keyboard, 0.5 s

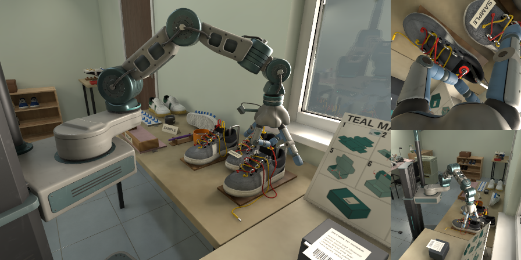R 249 325 679, 5 100 2, 90 -5 43, 0, tips 0 -8 127, 121 0 141, 0 8 127, -121 0 141. Base. Camera 456, 0 35 94, 100 0 0

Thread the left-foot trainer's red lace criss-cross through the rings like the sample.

> a25 f15 s22 i11 e4 l27 thumb 0 2 -2 index -9 0 6 middle 0 -2 -2 ring 9 0 6
